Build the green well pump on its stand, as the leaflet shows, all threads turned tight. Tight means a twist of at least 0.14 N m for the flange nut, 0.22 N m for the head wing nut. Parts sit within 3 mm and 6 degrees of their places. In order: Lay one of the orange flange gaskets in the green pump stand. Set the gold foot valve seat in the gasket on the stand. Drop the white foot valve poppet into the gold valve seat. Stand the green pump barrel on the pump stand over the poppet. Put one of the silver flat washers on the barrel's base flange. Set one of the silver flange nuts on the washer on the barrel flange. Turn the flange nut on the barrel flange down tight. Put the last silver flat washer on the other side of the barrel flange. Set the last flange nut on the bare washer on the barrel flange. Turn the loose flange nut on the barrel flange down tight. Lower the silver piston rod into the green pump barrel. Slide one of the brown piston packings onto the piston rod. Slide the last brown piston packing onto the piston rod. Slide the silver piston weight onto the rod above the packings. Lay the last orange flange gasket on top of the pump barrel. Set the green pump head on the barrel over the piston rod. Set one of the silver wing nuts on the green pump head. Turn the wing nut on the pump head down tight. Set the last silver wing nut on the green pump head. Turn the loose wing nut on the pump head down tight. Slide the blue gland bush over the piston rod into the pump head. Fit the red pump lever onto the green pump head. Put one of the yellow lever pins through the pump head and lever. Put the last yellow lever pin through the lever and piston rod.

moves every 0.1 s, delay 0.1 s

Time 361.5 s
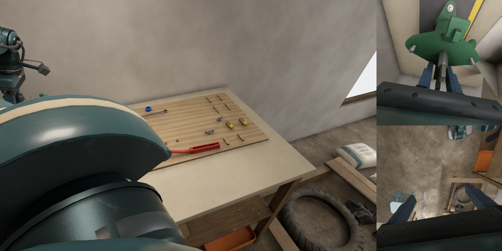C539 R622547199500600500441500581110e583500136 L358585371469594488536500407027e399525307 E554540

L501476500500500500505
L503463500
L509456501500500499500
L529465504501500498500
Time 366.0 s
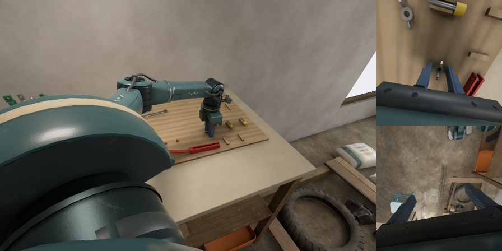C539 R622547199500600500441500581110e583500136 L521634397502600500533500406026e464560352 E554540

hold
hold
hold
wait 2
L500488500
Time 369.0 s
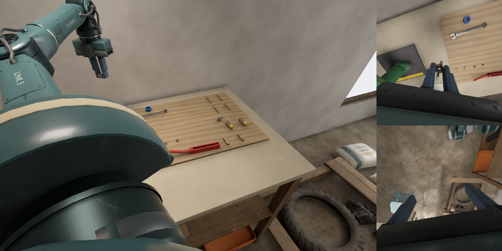C539 R622547199500600500441500581110e583500136 L418574409501600500599499486017e418532335 E554540

hold
hold
B494502500
B482505500
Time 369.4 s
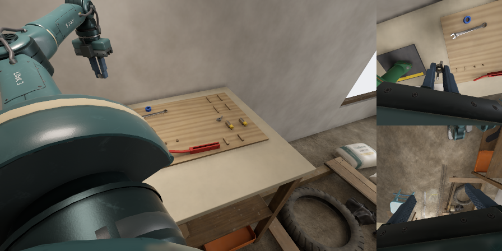C540 R622547199500600500441500581110e583500135 L418574409501600500599499486017e417532334 E554540

B469508500
B457511500
B448514501
B441517501
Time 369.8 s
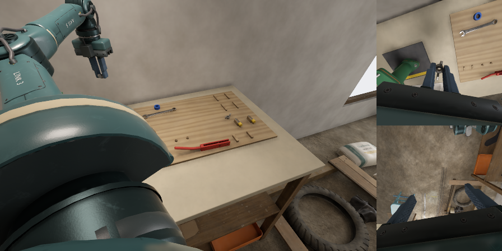C539 R622547199500600500441500581110e583500136 L418574409501600500599499486017e418532335 E554540

B437518500
B437517500
B440516500
B445515501
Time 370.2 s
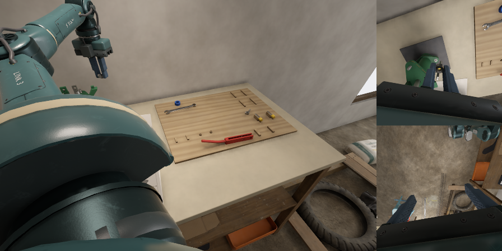C539 R623547199501600500441500581110e584500136 L418574409501600500599499486017e418532335 E554540

B451513501
B461511500
B473507500
B487504500
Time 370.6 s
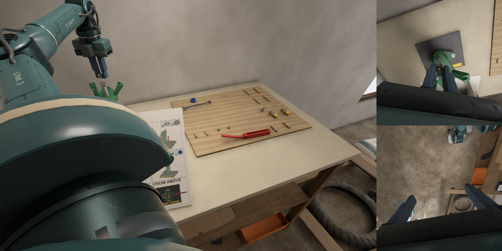C539 R623547199501600500441500581110e584500136 L418574409501600500599499486017e419532335 E554540

hold
hold
hold
hold
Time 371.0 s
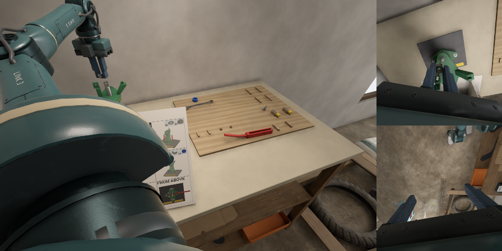C539 R622547199500600500441500581110e583500135 L418574409501600500599499486017e418532334 E554540

hold
hold
L501501500
L504505502
L508510504
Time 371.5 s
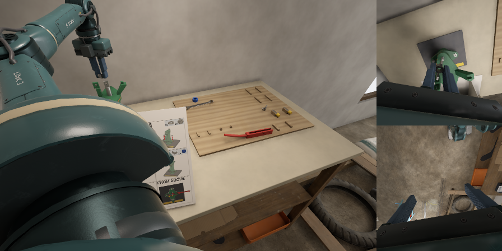C539 R622547199500600500441500581110e583500136 L418574409501600500599499486017e418532335 E554540

L507514503
L503515501
L500509500
hold
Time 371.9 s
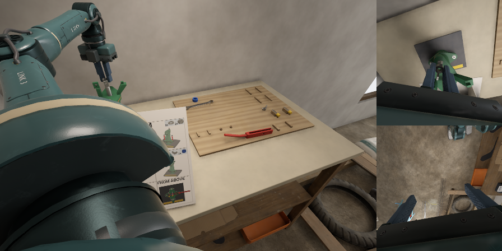C539 R622547199500600500441500581110e583500136 L421580410501600500599499486017e418532335 E554540

hold
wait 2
L499501500
L499504500500501500500
L500505500
